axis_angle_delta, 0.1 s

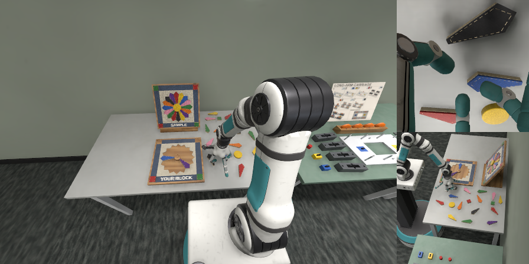R 433 31 60, -1 0 -100, 51 -86 0, 40, tips 0 -28 133, 111 -36 131, 17 23 133, -17 23 133, -113 -37 129. Base. Camera 20 183 797, 66 -4 -75, -5 -100 0

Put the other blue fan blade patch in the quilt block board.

position: 2.4 -3.3 -0.6; rotation: -0.01 -0.03 -1.00 15.5; gripper: 4.0; thumb: 0.0 0.0 0.0; index: 0.2 -0.1 -0.1; middle: 0.0 0.0 0.1; ring: 0.0 0.0 0.0; little: -0.1 0.0 -0.1
base: 0.0 0.0 0.0
